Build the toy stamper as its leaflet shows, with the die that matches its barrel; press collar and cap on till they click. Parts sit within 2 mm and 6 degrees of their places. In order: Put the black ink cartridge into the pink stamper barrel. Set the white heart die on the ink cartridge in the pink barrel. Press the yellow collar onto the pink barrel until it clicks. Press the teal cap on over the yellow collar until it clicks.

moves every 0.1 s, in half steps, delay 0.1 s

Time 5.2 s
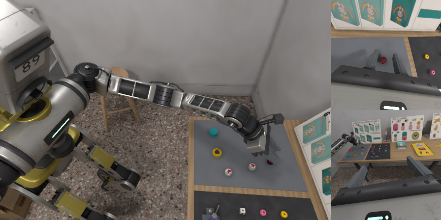C548 R416603253596529498502487401110e344654238 L580662335567569473463500407039e487642393

L497526501
L498520499
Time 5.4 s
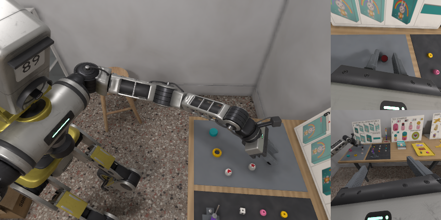C548 R416603253596529498502486401110e344654238 L579666335567569473463500407036e487643394

L500518500
L500510500
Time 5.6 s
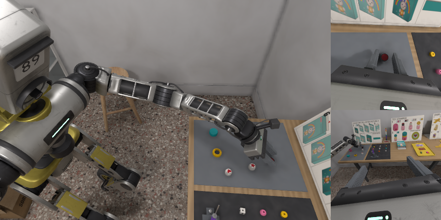C548 R416603253596529498502486401110e344654238 L579668335567569473463500407036e487644395

L500502500500500500497
hold
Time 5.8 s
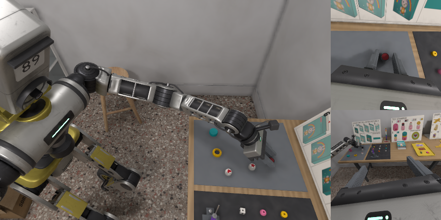C548 R416603253596529498502486401110e344654238 L579670335567569473463500407036e487644395

hold
hold
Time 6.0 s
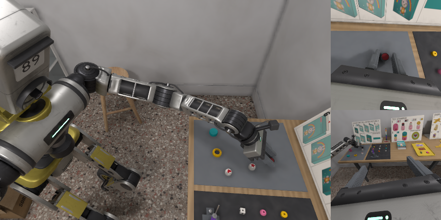C548 R416603253596529498502486401110e344654238 L579669335567569473463500407033e487644395

L500500500
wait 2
L500500500500500500483
hold
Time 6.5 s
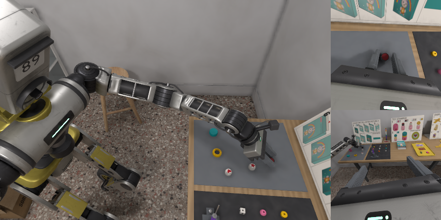C548 R416603253596529498502486401110e344654238 L579669335567569473463500407033e487644395

hold
hold
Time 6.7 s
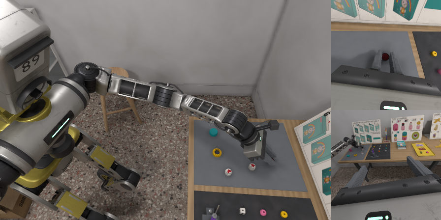C548 R416603253596529498502486401110e344654238 L579669335567569473463500407021e487644395

L498488503
L493464510
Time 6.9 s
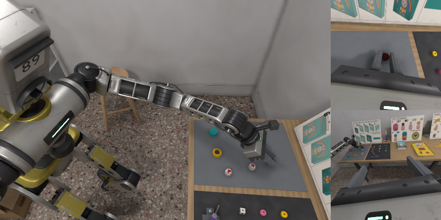C548 R416603253596529498502486401110e344654238 L579669335567569473463500407021e487644395

L480448530498494499500
L462450556500486500500
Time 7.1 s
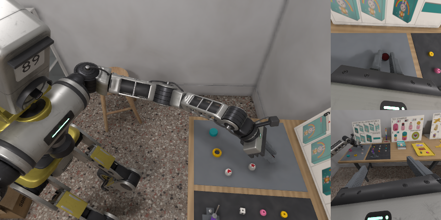C548 R416603253596529498502486401110e344654238 L578664337568569473463500407021e487643396

L449468572500480500500
L448488573500478500500
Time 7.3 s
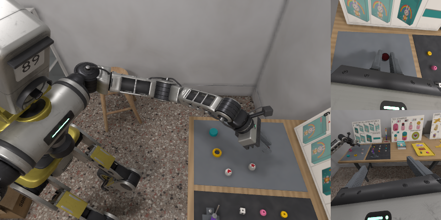C548 R416603253596529498502486401110e344654238 L573659344570568478469500405021e487644403

L458502561502482501500
L470504545501486503500
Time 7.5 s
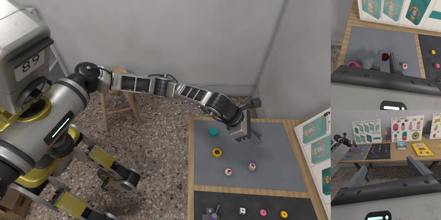C548 R416603253596529498502486401110e344654238 L567658351571568483477500403021e485646411

L482502526
L492502512500496500500
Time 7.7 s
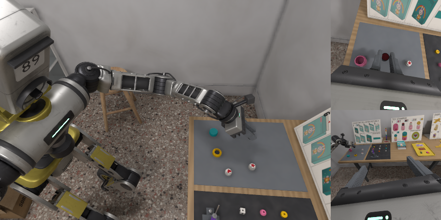C548 R416603253596529498502487401110e344654238 L565658355572568486481500402021e484647415

hold
hold
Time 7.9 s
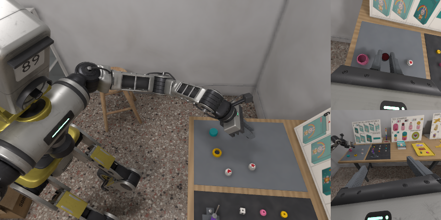C548 R416603253596529498502486401110e344654238 L564659356572568487482500402021e484648417

hold
L500500517
L500500536
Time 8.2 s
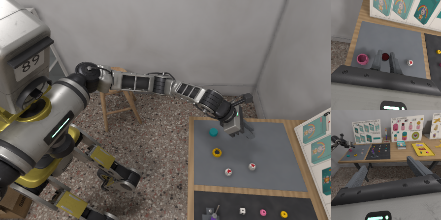C548 R416603253596529498502486401110e344654238 L564659356572568487482500402021e484648416

L499502548
L500502550
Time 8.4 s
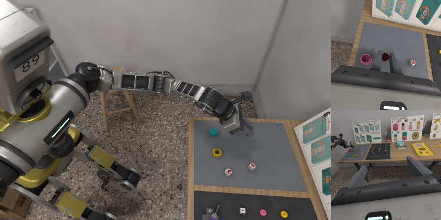C548 R416603253596529498502486401110e344654238 L564659360572568487482500402021e483648420

L501502549
L500504543
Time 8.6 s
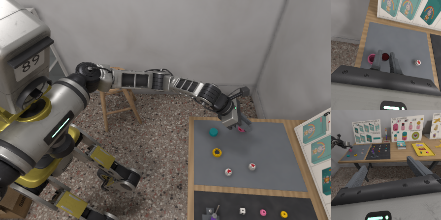C548 R416603253596529498502486401110e344654238 L564659366572568487482500402021e481648424

L501504530
L500506517
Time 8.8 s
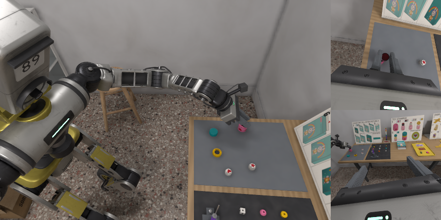C548 R416603253596529498502486401110e344654238 L564659370572568487482500402021e480648428

L498510506
L499510502
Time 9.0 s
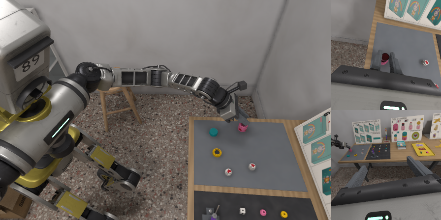C548 R416603253596529498502486401110e344654238 L564660372572568487482500402021e479648429

L500510500
L500512500
